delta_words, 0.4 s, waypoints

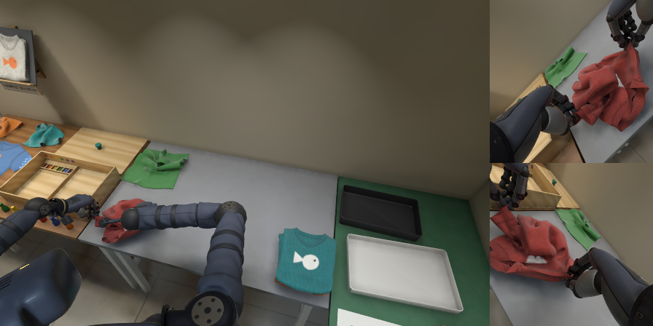R -395 944 593, -1 100 4, -16 -4 99, 0, tips 16 43 123, 21 57 126, 3 53 125, -13 48 122, -28 50 109. L -615 940 625, 3 100 6, -48 7 -87, 0, tips 16 -44 122, 21 -57 126, 4 -53 124, -13 -49 121, -28 -51 109. Base. Camera 1020, -1 72 69, 100 2 0

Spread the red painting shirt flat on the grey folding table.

R right 42 up 36 near 20 tipaway 1 cw 1t501516494i499485494m501496498r500500500l500500500 L right 14 up 37 near 8 tipaway 1 tipright 1 open 1t502487494i499513495m500504498r500500500l500500500 B500500500
